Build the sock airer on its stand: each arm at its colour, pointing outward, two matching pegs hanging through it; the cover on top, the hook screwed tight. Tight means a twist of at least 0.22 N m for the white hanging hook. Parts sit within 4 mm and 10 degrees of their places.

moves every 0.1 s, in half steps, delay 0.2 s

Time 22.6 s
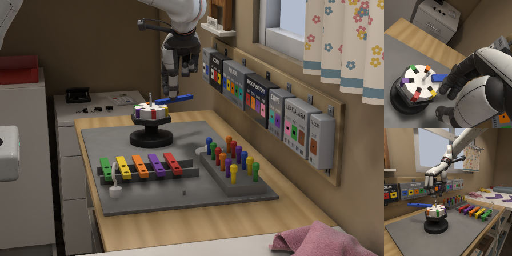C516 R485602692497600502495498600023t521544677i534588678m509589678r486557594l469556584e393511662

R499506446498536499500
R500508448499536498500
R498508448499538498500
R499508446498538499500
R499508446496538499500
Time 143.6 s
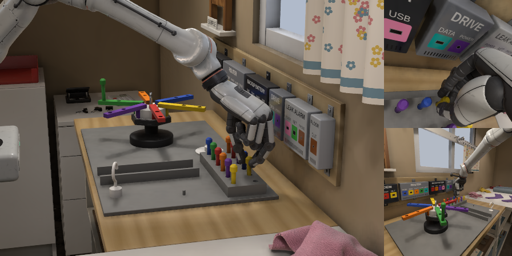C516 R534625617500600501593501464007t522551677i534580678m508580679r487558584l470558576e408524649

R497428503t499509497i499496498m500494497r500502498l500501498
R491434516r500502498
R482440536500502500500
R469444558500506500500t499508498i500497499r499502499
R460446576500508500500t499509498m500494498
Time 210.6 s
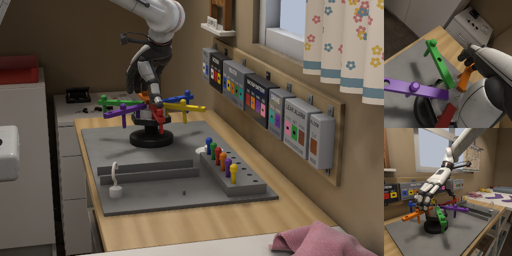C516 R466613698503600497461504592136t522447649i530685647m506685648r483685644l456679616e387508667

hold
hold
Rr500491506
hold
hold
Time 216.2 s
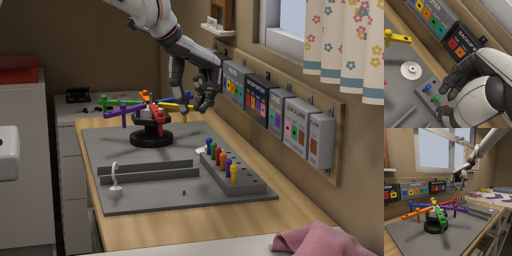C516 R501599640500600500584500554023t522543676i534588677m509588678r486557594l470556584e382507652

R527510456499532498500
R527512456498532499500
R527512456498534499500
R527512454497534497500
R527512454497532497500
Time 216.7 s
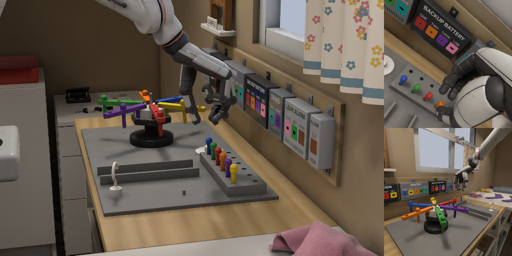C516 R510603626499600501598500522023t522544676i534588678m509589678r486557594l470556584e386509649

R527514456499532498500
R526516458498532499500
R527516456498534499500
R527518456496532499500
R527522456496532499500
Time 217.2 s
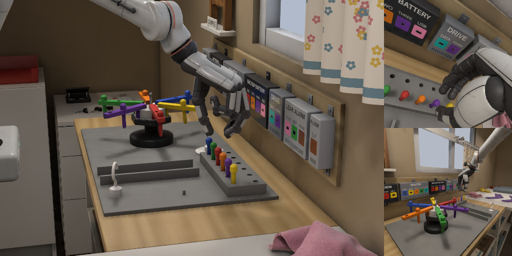C516 R517607615500600501600501494023t522544676i534588678m509589678r486557594l470556584e391512648

R528526458498532499500
R522530467499526498500
R515530477497518497500
R507518490496510499500
hold
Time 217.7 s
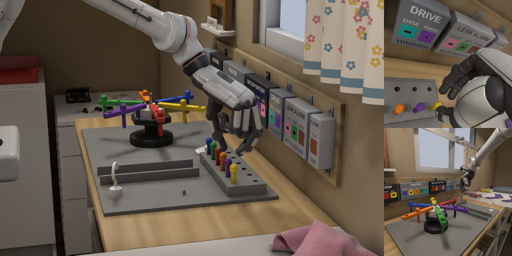C516 R524614603500600502594501467023t522544676i534588678m509589678r486557594l470556584e398518645

hold
hold
hold
hold
hold
hold
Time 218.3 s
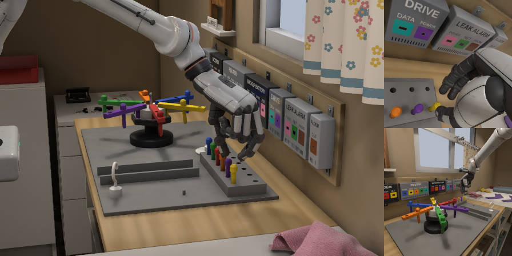C516 R524616603500600500593500464023t522544676i534588678m509589678r486557594l470556584e400519645

hold
R493512502
R491528504
R493536504
R495532503
R498522501
R498514501
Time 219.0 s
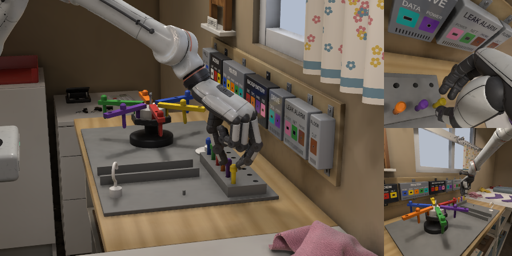C516 R523622603500600500593500464023t522544676i534588678m509589678r486557594l470556584e400519644

R496506501
hold
hold
hold
Rt500502500i500498500m500498500
Rt500504500i500496500m500496500
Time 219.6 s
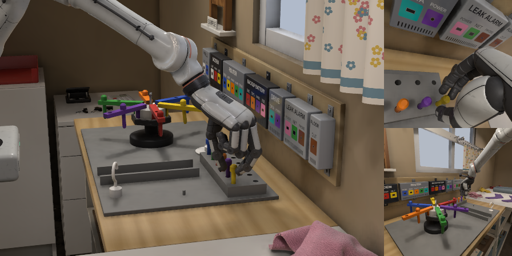C516 R523625603500600500593500464023t522544676i534588678m509589678r486557594l470556584e401520644

Rt500504500i500496500m500496500
Rt499504500i500495500m500495500
Rt499504500i500495500m500495500
Rt500504500i500495500m500495500
Rt500504500i500495500m500495500
Rt500501500i500499500m500499500
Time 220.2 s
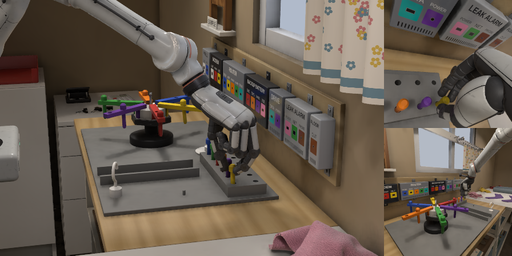C516 R523625603500600500593500464011t521550677i534582678m509582678r486557594l470556584e401520644

Rt500505498i499498499m500498499r500501498l500500499
Rt501509497i499497498m500497498r500500496l500500496
Rt501510496i499496498m500496497r500500496l501500496
Rt501509497r500500496l501501496
R498498499t501509498i499495499m499495498r500500496l501501496
Rr500500496
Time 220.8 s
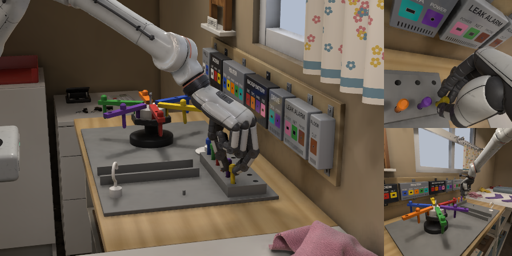C516 R523625603500600500593500464008t521552676i534580678m509581678r486557590l470556581e401520644

Rr500501496l500501497
R498496501r500501496l500501497
R498490501t500506498i499496498m500497499r500501496l500501497
R498466501r499501496l500501497
R498440501
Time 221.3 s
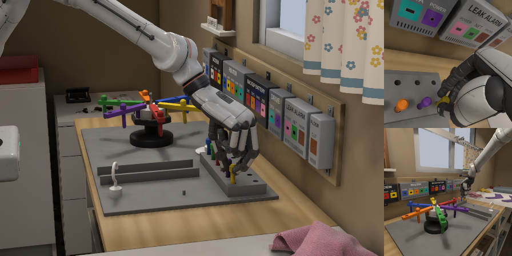C516 R523625603500600500593500464007t521552676i534580678m508580678r486558585l470558576e401520644

R498426506i499496499r499502498l500501498
R496424515
R491426539500502500500
R484428564500504500500
R481438584499506502500t500507498r500502499
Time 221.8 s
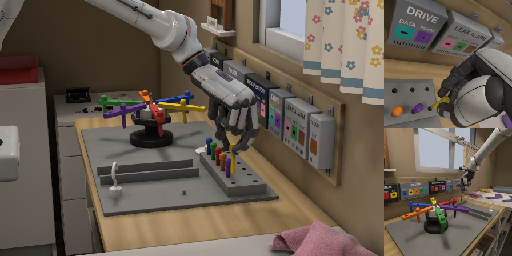C516 R523611604500600500593499464007t521551676i534580678m508580678r486559580l469559573e397516646

R480444594501508502500t501508497m500496498
R478452600501508502500t501509497i499495498
R478458600500508500500
R477462604500508500500
R477464604501508502500
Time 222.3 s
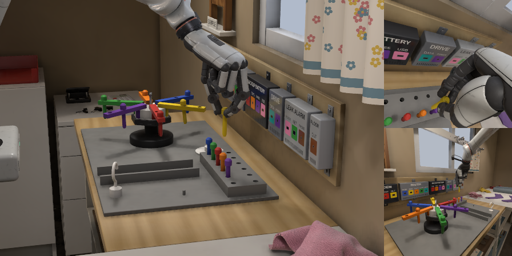C516 R519595626500600500591500458007t521552676i534580678m508580678r486561580l469559572e387509656

R477468604501508502500
R477472604501508502500
R477476606501508502500
R476476608499506502500
R476482608499506502500
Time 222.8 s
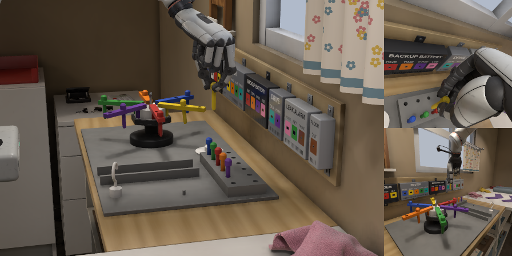C516 R513586654501600500587499451007t521552676i534580678m508580678r486561580l469559572e379505665

R476484608502508501500
R477492606502508501500
R479500598501508502500
R483514574501506502500
R488522549
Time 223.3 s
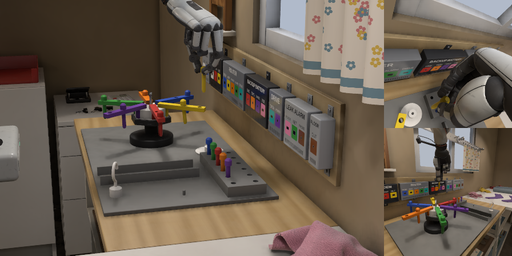C516 R507581682501600499583499444007t521552676i534580678m508580678r486561580l469559572e376504672

R494518523
R496508507502500501500
hold
hold
hold
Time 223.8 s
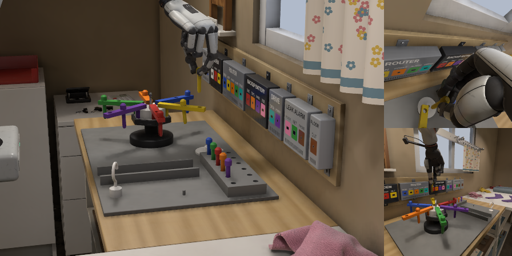C516 R504585695500600500581499442007t521552676i534580678m508580678r486561580l469559572e378505675

R498498499
R498500499
R502518501501500502500
R504536499503500503500
R504540499t500508498
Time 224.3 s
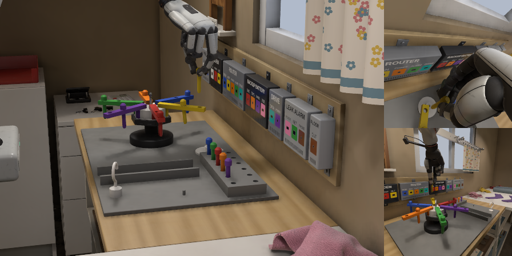C516 R504586695500600500581500442007t521552676i534580678m508580678r486561580l469559572e378505675

R500532500
R498520499500500500500
R496512499
R497510497
R499508498
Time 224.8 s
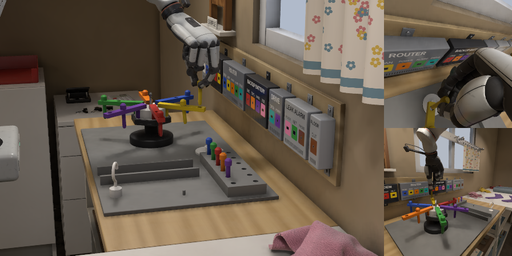C516 R505595695498600501581502442007t521551676i534580678m508580678r486561580l469559572e381506676

R498506499
R498504499
hold
R499500498
hold
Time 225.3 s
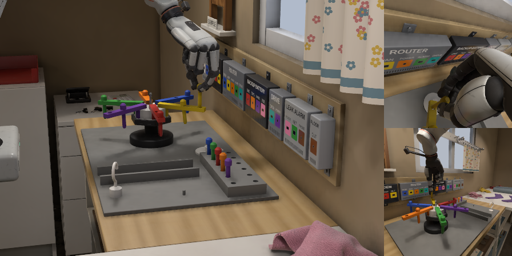C516 R505597695498600501581502442007t521551676i534580678m508580678r486561580l469559572e381506676

R498500499
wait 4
R497498497
hold
hold
R499500498
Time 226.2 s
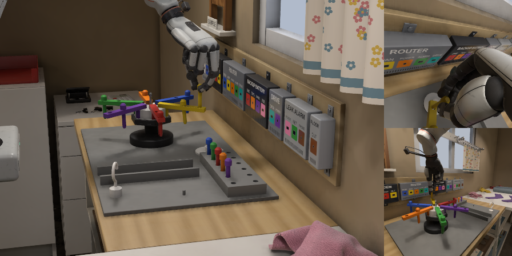C516 R505597695498600501581502442007t521551676i534580678m508580677r486561580l469559572e381506676

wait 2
Rt500504499i499497499m500498499
R499496498t500499500i500499500m500499500
Ri500501500m500501500
R498494499t500499500i500502500m500502500
Rt500498500i500503500m500503500
R498494499t500497500i500503500m500503500
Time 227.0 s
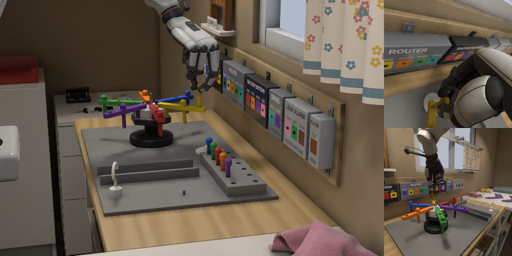C516 R505597695498600501581502442010t521550676i534581678m508581678r486561580l469559572e381506676

R499490498t500495500i500506500m500506500r500497504l501498504
R497482497r500496505
R497470497r500499507l501498508
R500460494i500502500r500499504l501498507
R504464478500498500500r500500503l500499505
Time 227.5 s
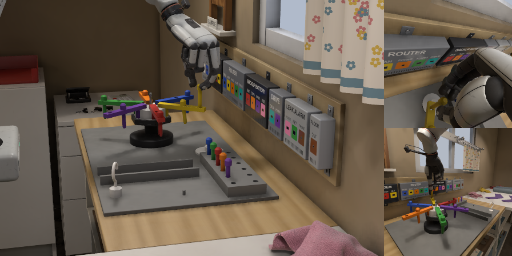C516 R505594695498600501581502442021t521545676i534587678m508588678r486558584l469557576e381506676

R507476458500496500500r500500503
R511488432500494500500r500500503l501500503
R514498413500492500500r500500503
R517510401501492498500r500500503l501500502
R518514399501492498500r500500503
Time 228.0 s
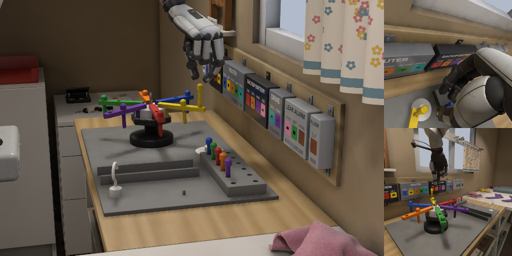C516 R507588684498600501583502445023t521544676i534589678m508588678r486558590l470556583e379505673

R516518399499490498500
R518522399499490498500r500499502
R517526401499492498500
R517528401499492498500
R517532403499492498500
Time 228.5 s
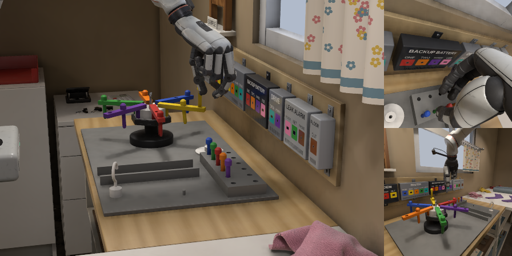C516 R513593657498600501588502453023t521544676i534589678m508588678r486557594l470556584e380505666

R517534403499492498500
R516538407501492498500
R516540407499492498500
R516544411499494498500
R515548417499494498500
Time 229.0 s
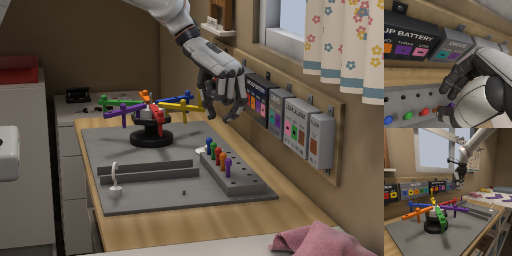C516 R518603631499600501592502460023t521544676i534589678m508588678r486557594l470556584e388509658

R509550436499494498500
R506546458
R503526482
hold
hold
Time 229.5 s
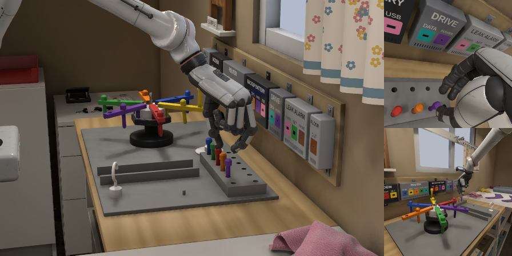C516 R522616613499600501593501465023t521544676i534589678m508588678r486557594l470556584e397515649

R497498503
R497502503
R495514505
R492528506
R495536505
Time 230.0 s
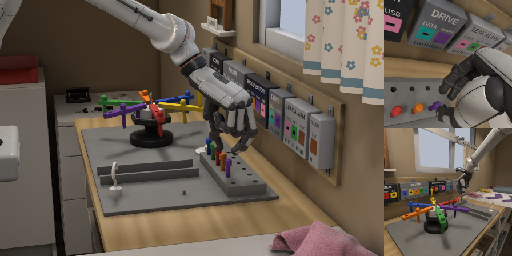C516 R521616613500600500593500464023t521544676i534589678m508588678r486557594l470556584e396515649

R498532501
R498524501
R498514501
R498506501
hold
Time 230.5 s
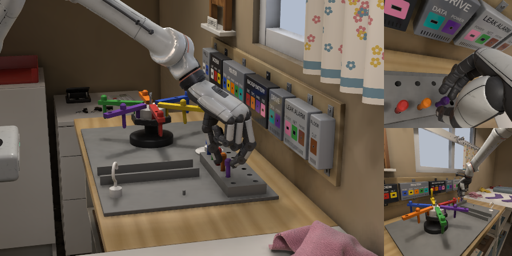C516 R521625614500600500593500464023t521544676i534589678m508588678r486557594l470556584e398517649

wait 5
R498496501
hold
hold
hold
Rt501504500i500496500m500496500
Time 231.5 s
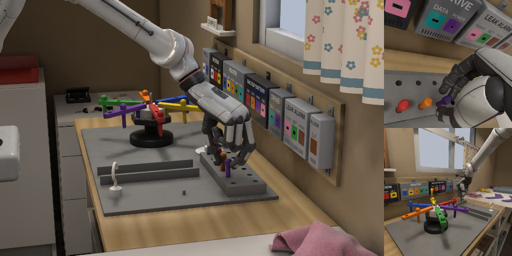C516 R521625614500600500593500464023t521544676i534589678m508588678r486557594l470556584e398517649

hold
Rt500504500i500495500m500495500
Rt500504500i500495500m500495500
Ri500495500m500495500
Rt500504500i500495500m500495500
Rt500499500i500495500m500501500
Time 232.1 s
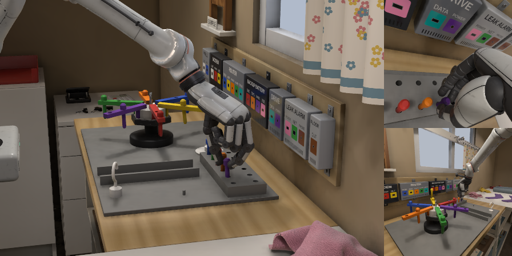C516 R521625614500600500593500464012t521549676i534582678m508582678r486557594l470556584e399517649

Ri500495500
Ri500495500
Rt500504499i499499499m500497499
Rt501508498i499499498m500495498r500501497l500500498
Rt500506499i499500499m500496499r500500496l501500496
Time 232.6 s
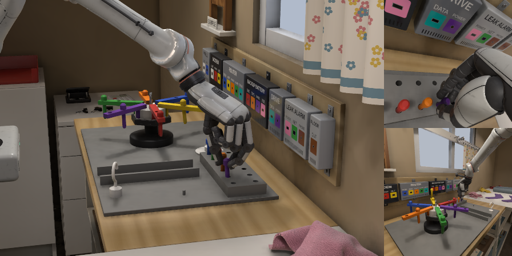C516 R521625614500600500593500464010t521548677i534576678m509583678r486557594l470556584e399517649

Rt500506499r500500496
Rt500506499i499497500m500496499r500500496l501501496
Ri499497499m500495498r500500496l501501496
Rt500506498r500500496
Rr500501496l500501497
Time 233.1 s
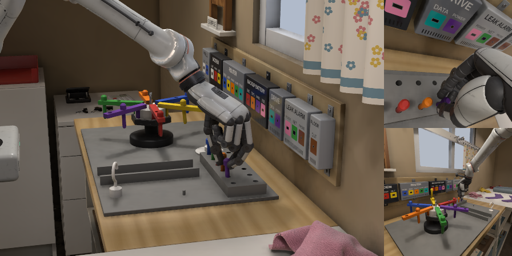C516 R521625614500600500593500464007t522550677i534577678m509582678r486557589l470556579e398517649

R498496501r499501496l500501497
R498478501
R498452499r499501497l500501497
R498436501t500507498
R495438503r500502498l500501498
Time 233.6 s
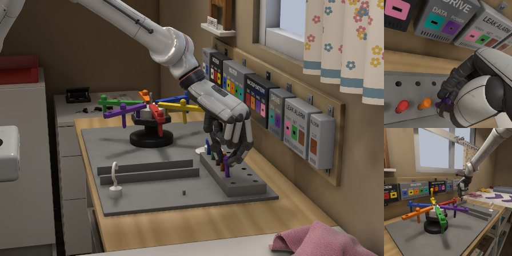C516 R521622614500600500593500464007t522550676i533576677m509581678r486558583l470558575e398516649

R484446514500502500500
R465448530500504500500r500502499
R443448547500508500500
R430448557500510500500
R425456562499512502500t500509498m500494498r499501499
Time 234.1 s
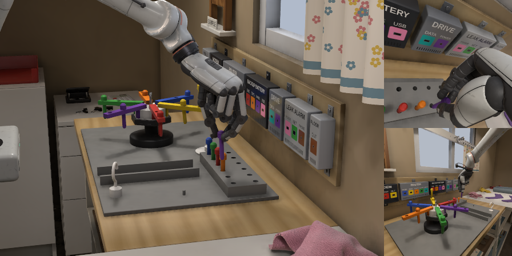C516 R514606620501600500592499461007t522550676i533576677m509581678r486560580l469559573e386509654

R421458567499512502500t500510497i499497499m500494497
R421464567501512502500
R421466567501512502500
R419468567501512504500
R419468569501512504500
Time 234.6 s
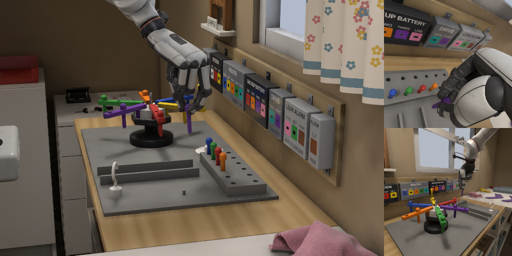C516 R495596636502600500587498452007t522551676i533577678m509582678r485561580l469559572e368502661

R419470569501512502500
R419474569501512502500
R416476570501512504500
R418478571501512504500
R418480571501512504500
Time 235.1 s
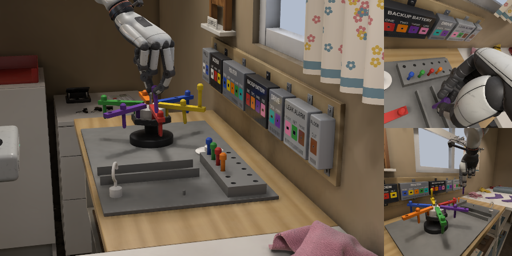C516 R474588654502600500581498441007t522551676i533577678m509582678r485561580l469559572e344499665

R419482569503512505500
R419488569503512505500t499509498i500497499m499493497
R420494569501512504500
R432504558501510504500
R451516540503508505500
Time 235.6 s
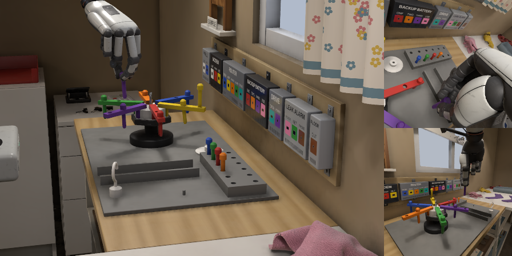C516 R451583672502600499573498432007t521551676i533577678m509582678r485561580l469559572e327502658

R473520524503504505500
R489514511
R497504503
R500502500501500502500t499505498i500499500m500494498
R500500500
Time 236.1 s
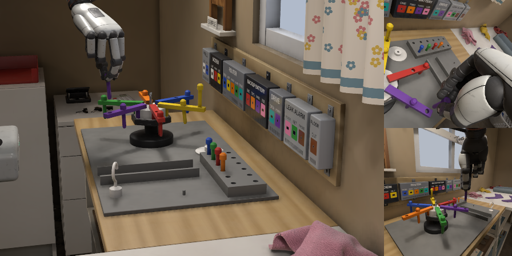C516 R442586680501600500570499428006t521551677i534576678m508582678r485561580l469559572e325503652

hold
Rt499506498
hold
hold
R501500498
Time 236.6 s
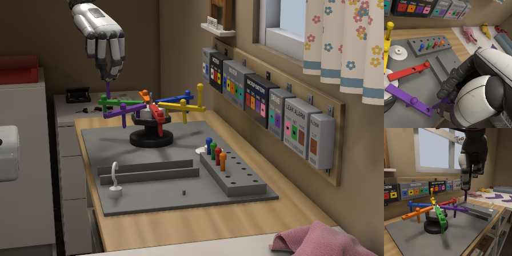C516 R442586680500600500570500428007t521550676i534576678m508581678r485561580l469559572e325503653

R501502498
hold
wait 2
R501516496
R504532493501500502500
R504536493
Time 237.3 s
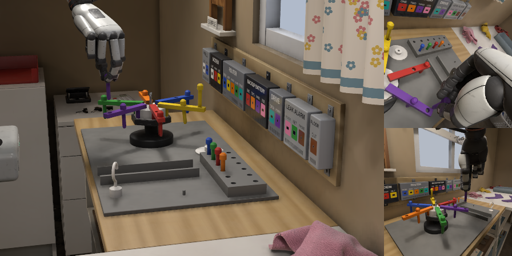C516 R442587680500600500570500428007t521550676i534576678m508581678r485561580l469559572e326503653

R501530496
R498522499t499508498i499499499m500494497
R500516500t499507498
R502510501t499506498
R500510500
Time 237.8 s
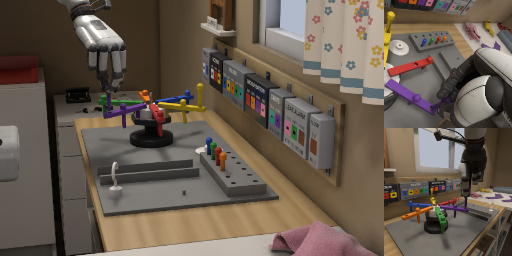C516 R442595679499600501570501428007t521550676i534576678m509581678r485561580l469559572e327502654

R498508499i500499500
R501508498
R501506498
hold
hold
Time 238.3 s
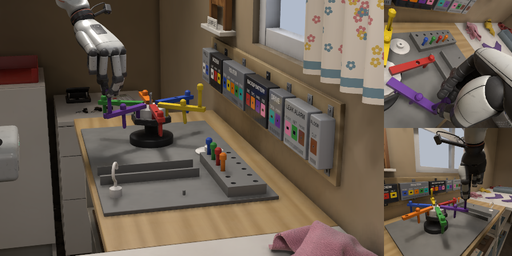C516 R443597679499600501570501428007t521550676i534576677m509581678r485561580l469559572e328502655

R500502500t499508498
Rt500509498m500493497
Rt500510498i500498500
Rt500507498i500499499m500495497
Rt500502499i500499500m500498499
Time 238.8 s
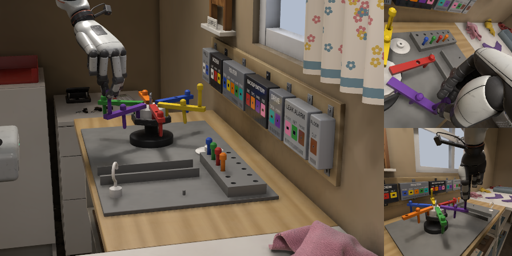C516 R443598679499600501570501428007t521550676i534576677m509581678r485561580l469559572e329502655

R500500500t500499500i500501500m499500500
R501498498t500498500i500502500m500501500
R501498498t500498500i500503500m500502500
R500498500t500498500i500503500m500503500
R500496500t500494500i500508500m500507500r500499502l500499502
R501490498t500495500i500509500m500505500r500498506
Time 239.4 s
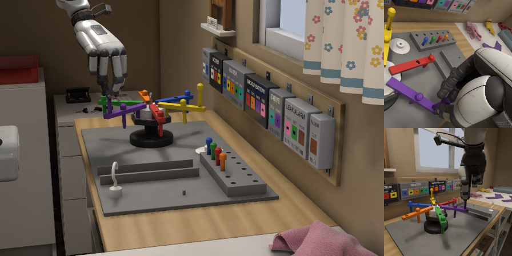C516 R443598679499600501570501428011t521548676i534578677m509583678r485561580l469559572e328502655

R501484498t500498500r500498505l501497507
R500472500i500504501r500498509l501499504
R504464499l502497505
R524468496500498500500r500499507l501498504
R545480494r500500503l501498504
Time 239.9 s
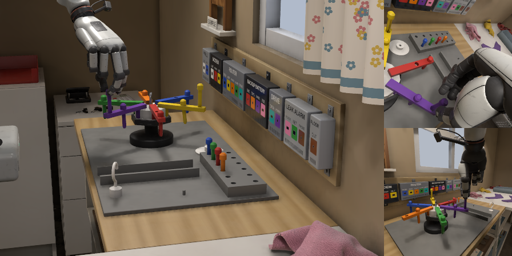C516 R443594679499600501570501428023t521544676i534588678m509588678r485558586l469556578e327502654

R571486491500496500500r500500502
R592490490500494500500r500500501l501501502
R601496487500494500500
R604500485499494498500l500501502
R605502481499492496500
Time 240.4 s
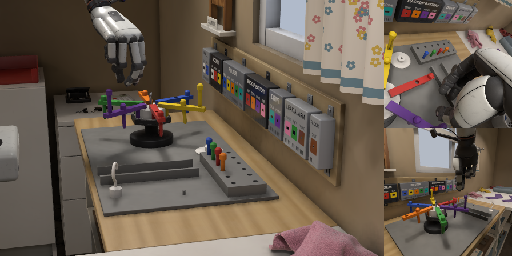C516 R460588678498600501572502431023t521544677i534588678m509588678r486557593l470555583e342500663

R603504479501492496500
R602506477501492496500
R601506474499492496500
R600508470499492496500
R598512467499492496500
